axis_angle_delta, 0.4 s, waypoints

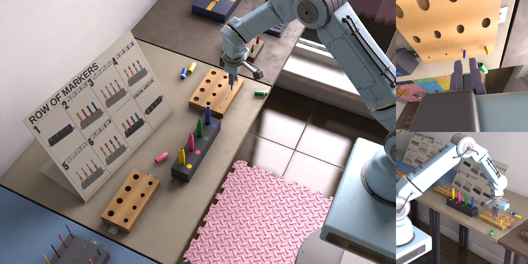R 607 -162 77, 1 0 -100, 1 -100 0, 13. Base. Camera 219 863 1207, 27 -55 -79, -89 -45 0

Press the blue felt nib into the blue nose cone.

position: 0.0 0.0 -0.7; rotation: 0.81 -0.05 0.59 0.5
base: 0.0 0.0 0.0
